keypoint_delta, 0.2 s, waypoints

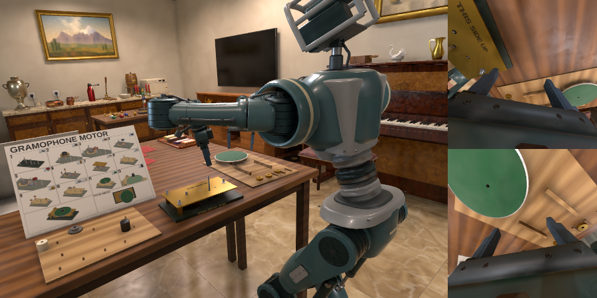R 53 374 1294, -11 97 -22, 98 7 -18, 96. L -86 353 1089, 19 98 7, -10 -5 99, 96. Base. Camera 1272, -2 28 96, 100 6 0

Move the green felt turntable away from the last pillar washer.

R515504555496501524479496470 L502509548487498506521499512 B500500500
